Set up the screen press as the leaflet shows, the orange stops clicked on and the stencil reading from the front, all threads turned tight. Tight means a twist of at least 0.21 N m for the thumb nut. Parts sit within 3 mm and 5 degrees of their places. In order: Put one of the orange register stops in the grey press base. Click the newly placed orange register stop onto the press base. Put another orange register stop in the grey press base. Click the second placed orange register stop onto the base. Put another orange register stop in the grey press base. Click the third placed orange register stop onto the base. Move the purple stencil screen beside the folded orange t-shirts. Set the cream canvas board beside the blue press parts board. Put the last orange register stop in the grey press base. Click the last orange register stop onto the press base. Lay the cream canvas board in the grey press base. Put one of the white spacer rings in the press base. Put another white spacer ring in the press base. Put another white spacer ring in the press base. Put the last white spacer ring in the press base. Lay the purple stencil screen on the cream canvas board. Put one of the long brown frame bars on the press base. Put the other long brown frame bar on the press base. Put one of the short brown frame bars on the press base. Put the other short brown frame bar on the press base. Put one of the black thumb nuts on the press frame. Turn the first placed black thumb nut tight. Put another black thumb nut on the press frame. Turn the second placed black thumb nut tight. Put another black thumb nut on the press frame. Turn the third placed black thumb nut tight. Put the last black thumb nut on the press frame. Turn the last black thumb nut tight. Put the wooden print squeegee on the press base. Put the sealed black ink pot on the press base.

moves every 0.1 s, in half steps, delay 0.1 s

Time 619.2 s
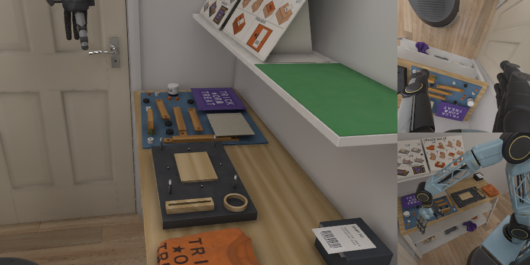C527 R387577591501600500456500590152t500408676i530590678m500590678r470590678e362446497

hold
Ri500503499r500503499
Ri500513494r500513494
Ri500520490r500520490
Ri500528482r500528482
Ri500522485r500522485
Ri500515489r500515489
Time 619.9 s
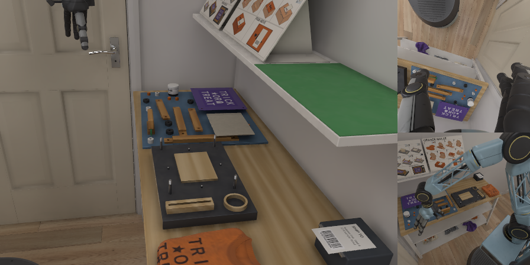C527 R387577591501600500456500590152t500407676i530613666m500590678r470613666e362446497

Ri500508494r500508494
hold
hold
R500502500t500504500m500497500
R500504500t500507500m500493500
R500504500t500510500m500490500
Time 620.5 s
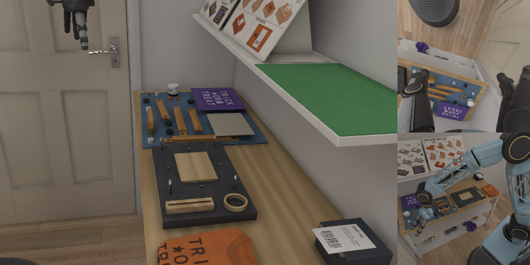C527 R387577591501600500456500590152t500409676i530625657m500588678r470625657e362446497

Rt500511500m500489500
Rt500510499m500490499
Rt500508499m500490499
Rt500506499m500490499
Rt500506500m500489500
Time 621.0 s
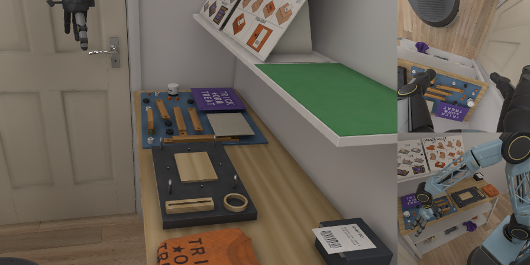C527 R387578591501600500456500590124t500424676i530625657m500571678r470625657e363447497

Rt500507500m500489500
Rt500508500m500488500
Rt500508500m500488500
Rt500509500m500488500
Rt500509500m500488500 B502500500
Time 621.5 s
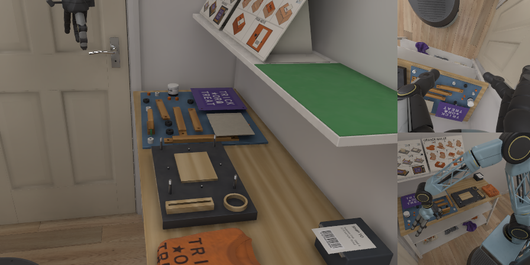C527 R387578591501600500456500590098t500433676i530625657m500554678r470625657e363447497

Rt500509500m500488500 B511500500
Rt500509500m500488500 B524500500
Rt500509500m500488500 B538500500
Rt500509500m500488500 B549500500
Rt500510500m500488500 B557500500
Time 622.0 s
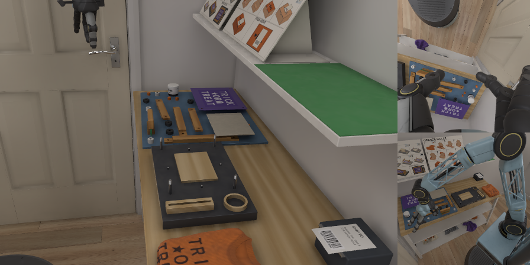C527 R398578596501600500456500590069t500445676i530625657m500537678r470625657e371447501

Rt500511500m500488500 B560500500
Rt500512500m500496500 B560500500
Rt500512500m500496500 B556500500
Rt500512500m500498500 B548500500
Rt500512500 B537500500
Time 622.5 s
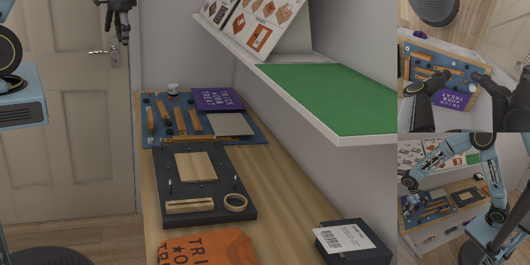C527 R426578610501600500456500590042t500460676i530625657m500526678r470625657e399447515

Rt500513500 B524500500
Rt500506498i500498501m500489497r500498501
Rt500501499i500499500m500499500r500499500
Rt500502500i500500499r500500499
Rt500505499i500501500m500496499r500501500
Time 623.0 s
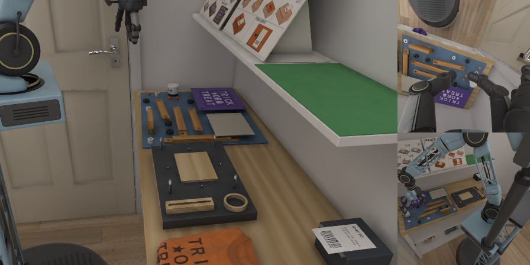C527 R433577613501600500456500590025t500471675i530623658m500520677r470623658e409447520

Rt500514496i500498502m500482493r500498502
Rt500501501i500501500m500502501r500501500
Rt500499502
Rt500495502
hold
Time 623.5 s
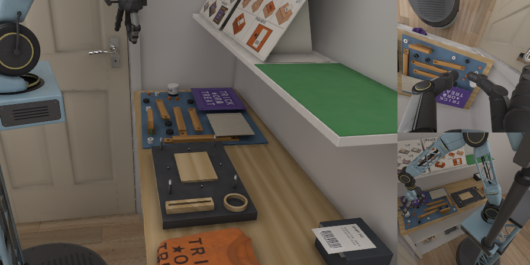C527 R433578613501600500456500590021t500476676i530625657m500520677r470625657e409447519

hold
Rm500501500
R500510500e500510500
R500524500e500524500
R500538500e500538500
R500548500e501544502
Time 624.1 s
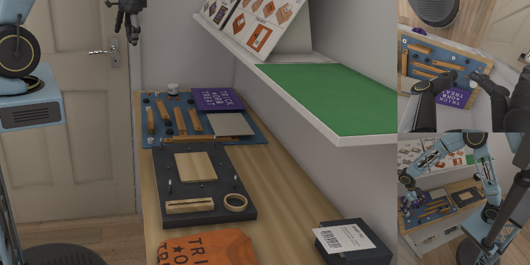C527 R433580613501600500456500590025t500474676i530625657m500523678r470625657e409449520

R500554500e503546505
R502548499e501542502
R502540499e499540498
R499538498e499540498
R500540500e500540500
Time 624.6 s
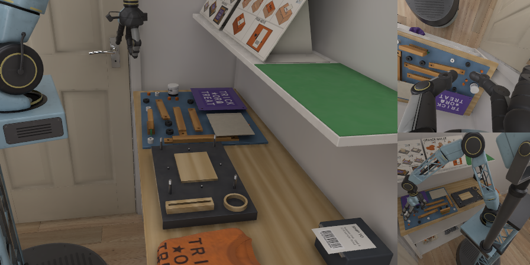C527 R433593613501600500456500590026t500474676i530625657m500523678r470625657e409461520

R500538500e500540500
R500536500e499540498
R500532500e498540497
R500524500e496532493
hold
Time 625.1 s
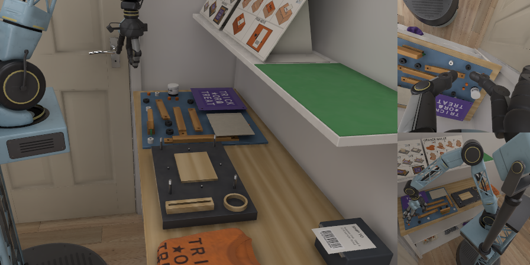C527 R433603613501600500456500590026t500474676i530625657m500523678r470625657e409472520

hold
hold
hold
hold
hold
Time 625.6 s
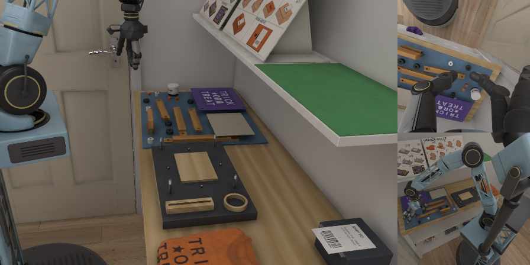C527 R433604613501600500456500590026t500474676i530625657m500523678r470625657e409474519

R498500501
B500500499
B500500498
R499500498 B500500497
R497500499 B500500496
R495500503500498500500 B500500495
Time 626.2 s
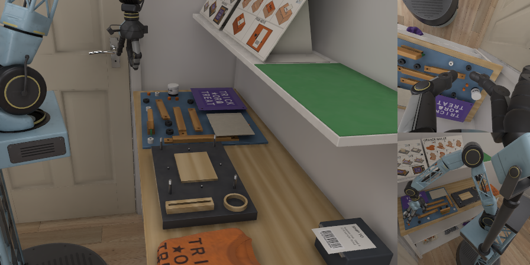C527 R433604613501600500456500590026t500474676i530625657m500523678r470625657e409474519

R493500504 B500500495
R491500505500498500500 B500500495
R490500503500498500500 B500500494
R490500503500498500500 B500500493
R490500506500498500500 B500500492
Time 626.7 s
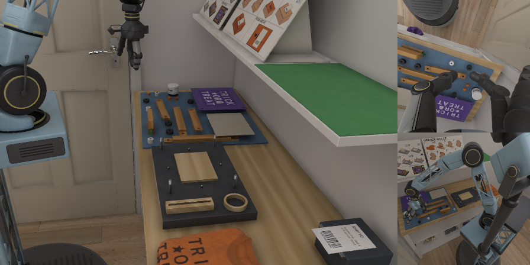C527 R434605613501600500457500590026t500474676i530625657m500523678r470625657e409474519

R486500508500498500500 B500500492
R484500507500496500500 B500500491
R484500507 B500500490
R482498508500496500500 B500500489
R481500511500496500500 B500500489
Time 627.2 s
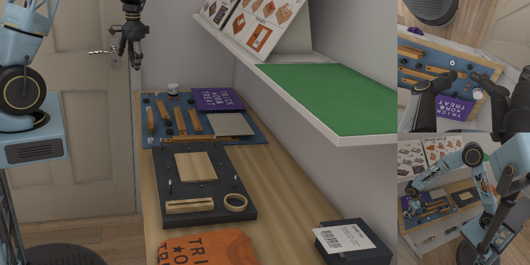C527 R435605612501600500457500590026t500474676i530625657m500523678r470625657e410474518

R481500511500496500500 B500500489
R478500511500496500500 B500500488
R477500512500496500500 B500500487
R477500512501496502500 B500500486
R477500512501494502500 B500500486
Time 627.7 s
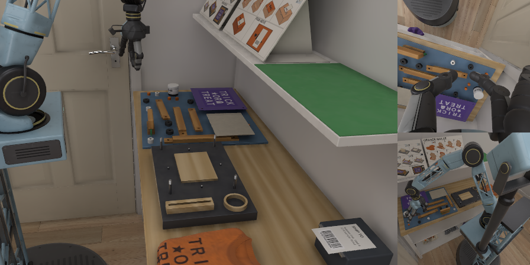C527 R436605612501600500458501591026t500474676i530625657m500523678r470625657e411474518

R475498513500494500500 B500500485
R470498516500494500500 B500500485
R470500516500494500500 B500500484
R470502516500494500500 B500500483
R470500516500494500500 B500500483
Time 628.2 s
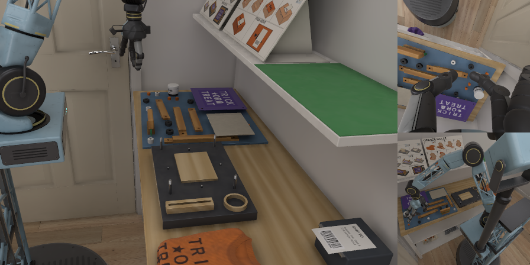C527 R436604612501600500458500591026t500474676i530625657m500523678r470625657e413474517

R468500517500494500500 B500500483
R466500518500492500500 B500500482
R466500518500492500500 B500500481
R465500519500494500500 B500500481
R463500520501494502500 B500500480
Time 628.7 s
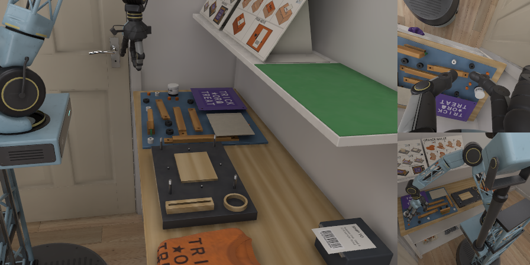C527 R437605611501600500458501591026t500474676i530625657m500523678r470625657e414475516

R463500520501492502500 B500500480
R463500520500492500500 B500500479
R459498522500492500500 B500500479
R459498522500492500500 B500500479
R458500520502492499500 B500500478
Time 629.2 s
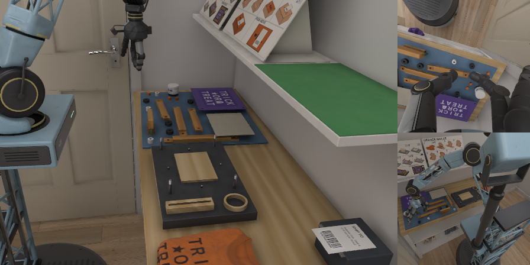C527 R437605611501600500459501591026t500474676i530625657m500523678r470625657e416476515

R457500521502490499500 B500500478
R458498523500490500500 B500500477
R458500523500492500500 B500500477
R458500523501492502500 B500500477
R453500523501490502500 B500500477
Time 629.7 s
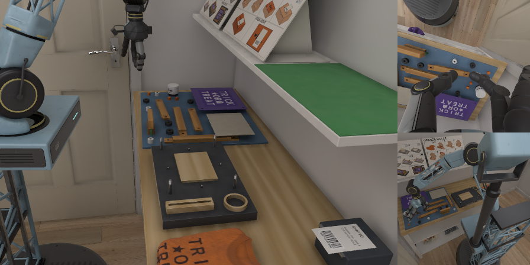C527 R438605611501600500459500591026t500474676i530625657m500523678r470625657e417476514

R454500525500490500500 B500500476
R454500525500492500500 B500500476
R453500523500492500500 B500500476
R453500523500490500500 B500500475
R453500526500490500500 B500500475
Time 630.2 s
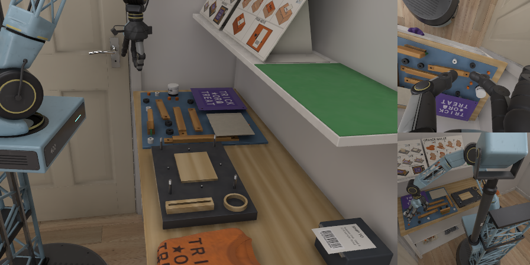C527 R438605611501600500459500591026t500474676i530625657m500523678r470625657e419477513

R453498526501490502500 B500500475
R451498527501490502500 B500500475
R451500527500490500500 B500500475
R449500528500490500500 B500500474
R450500525500490500500 B500500474
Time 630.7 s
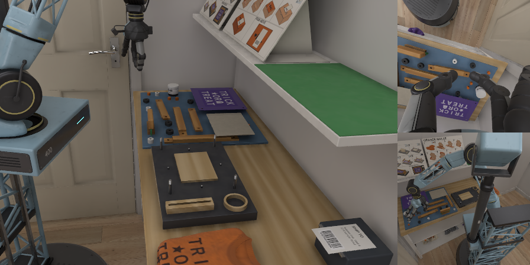C527 R438605611501600500459500591026t500474676i530625657m500523678r470625657e421478512

R450500525500490500500 B500500474
R449500528500490500500 B500500475
R449500528501490502500 B500500474
R450498525501488502500 B500500474
R450498525500488500500 B500500474
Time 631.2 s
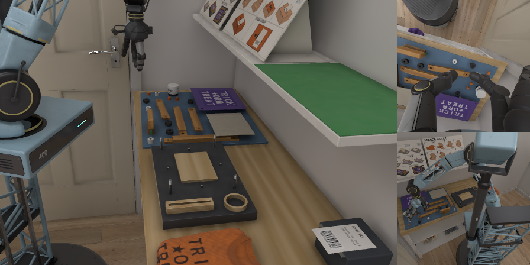C527 R438605611501600500459500591026t500474676i530625657m500523678r470625657e423479512

R448500526500490500500 B500500475
R447500529500490500500 B500500474
R451500527500490500500 B500500474
R451500527500490500500 B500500474
R448500526501490502500 B500500475
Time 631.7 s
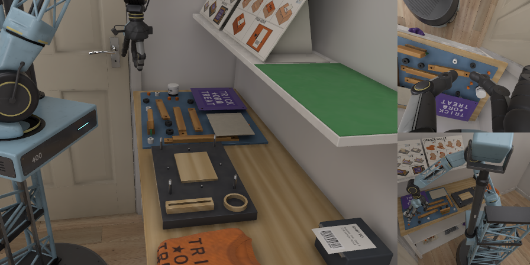C527 R438605611501600500459501591026t500474676i530625657m500523678r470625657e424480511

R448498526503490501500 B500500475
R448498526502490499500 B500500475
R450500525500490500500 B500500474
R451500527500490500500 B500500475
R453500526500490500500 B500500475
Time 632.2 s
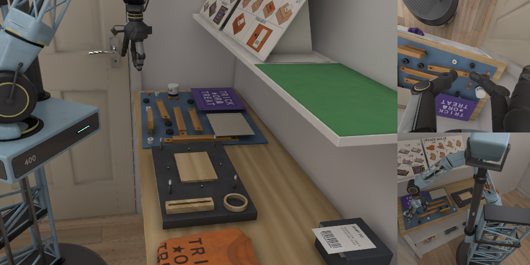C527 R438605611501600500459500591026t500474676i530625657m500523678r470625657e426481510

R448500526500490500500 B500500475
R451500527500490500500 B500500475
R451500527501490502500 B500500476
R450498525501490502500 B500500477
R452498524500490500500 B500500477
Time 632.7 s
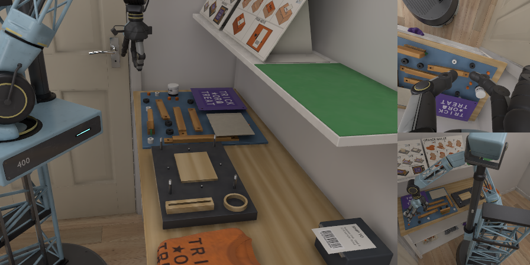C527 R438605611501600500459500591026t500474676i530625657m500523678r470625657e427482509

R454500525500490500500 B500500477
R454500525500490500500 B500500477
R455500522500490500500 B500500477
R453498523500492500500 B500500477
R456500524500492500500 B500500478
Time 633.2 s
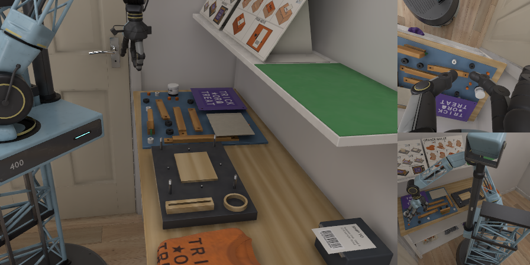C527 R437605611501600500458501591026t500474676i530625657m500523678r470625657e428484509

R454500525501490502500 B500500479
R455500522501490502500 B500500479
R457498521500492500500 B500500479
R459500522500492500500 B500500480
R459500522502492499500 B500500480
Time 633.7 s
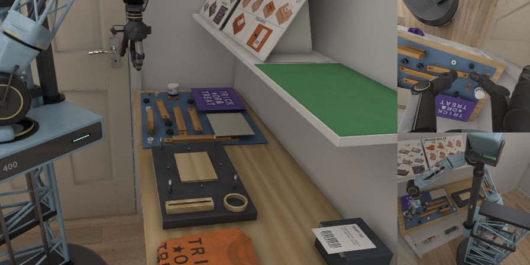C527 R437604611501600500458501591026t500474676i530625657m500523678r470625657e429485508

R460500519502492499500 B500500481
R460498519500492500500 B500500481
R461498521500492500500 B500500482
R463500520500492500500 B500500482
R462500518500492500500 B500500483
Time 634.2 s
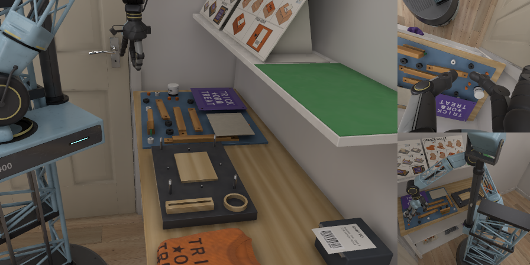C527 R436605612501600500458500591026t500474676i530625657m500523678r470625657e429486508

R465500519501494502500 B500500483
R465500519501494502500 B500500484
R467500515500494500500 B500500485
R467500515500494500500 B500500485
R468500517500492500500 B500500485
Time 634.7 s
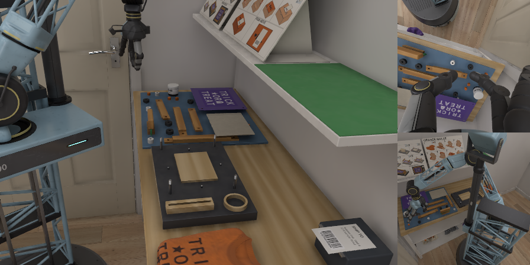C527 R435605612501600500458500591026t500474676i530625657m500523678r470625657e430486508

R471500515500492500500 B500500486
R471498515500494500500 B500500487
R471498515500496500500 B500500488
R471498515500496500500 B500500488
R475500513500494500500 B500500489
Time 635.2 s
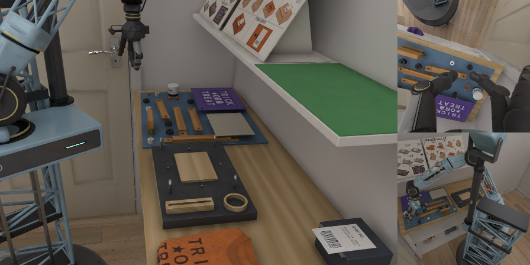C527 R435605612501600500457500590026t500474676i530625657m500523678r470625657e430487508

R477500512 B500500490
R477500512500496500500 B500500490
R478498511500496500500 B500500491
R482498508500496500500 B500500492
R482500508500496500500 B500500492
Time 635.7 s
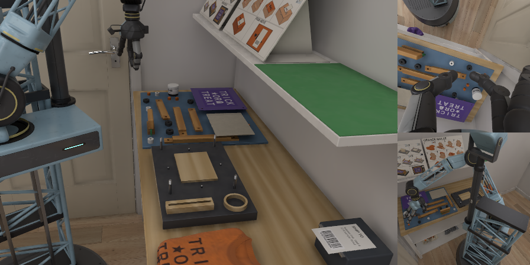C527 R434604613501600500457501590026t500474676i530625657m500523678r470625657e430488508

R482500508500496500500 B500500492
R484500507501496502500 B500500494
R485500506 B500500495
R487500505500498500500 B500500495
R489500504 B500500495
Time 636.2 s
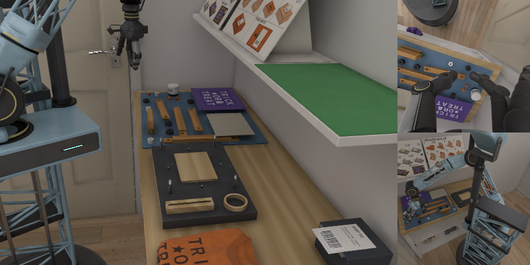C527 R433605613500600500456500590026t500474676i530625657m500523678r470625657e431488508

R489500504500498500500 B500500496
R491500505
R493500504500498500500 B500500498
R492500502
R494500501500498500500
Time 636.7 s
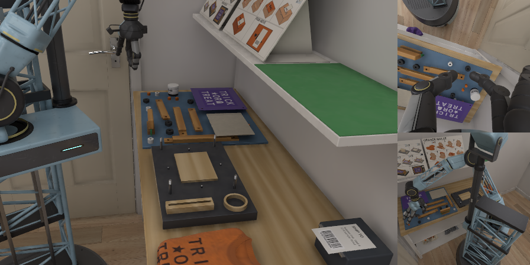C527 R432605614500600500456500590026t500474676i530625657m500523678r470625657e430489509

R497498502
R497498502
hold
hold
hold
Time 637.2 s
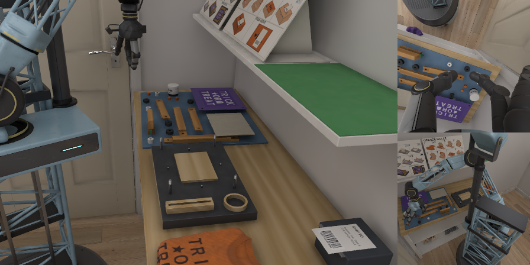C527 R431604614500600500455500589026t500474676i530625657m500523678r470625657e430489509

hold
Re512506497
Re529516494
Re539522491
Re541524490
Re542526492
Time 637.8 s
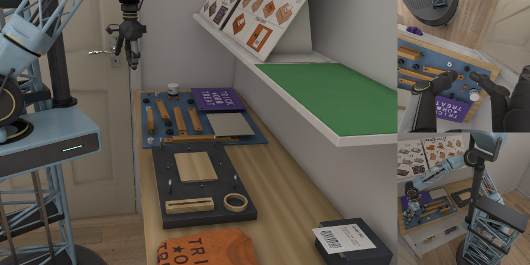C527 R432604614500600500455500589026t500474676i530625657m500523678r470625657e435491508

Re542528492
Re543530493
R497500499e543532493
Re541534494
Re541536494
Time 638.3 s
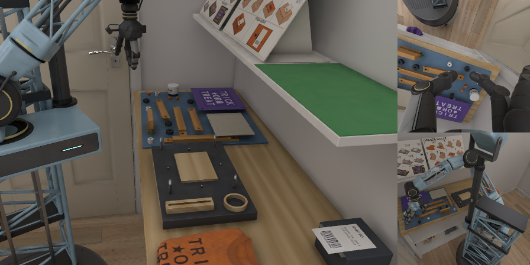C527 R431604614501600500455500589026t500474676i530625657m500523678r470625657e446499506

Re542538496
Re543540498
Re540542497
Re538544498
Re539548500
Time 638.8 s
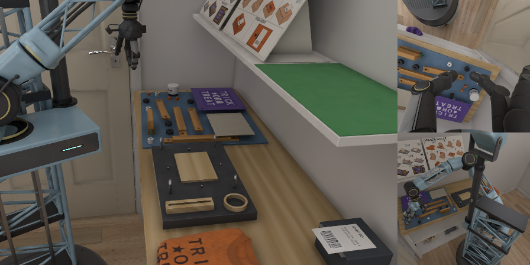C527 R431605614501600500455500589026t500474676i530625657m500523678r470625657e457509505

Re538550501
Re536552502
Re534552506
Re534554506
Re532556507
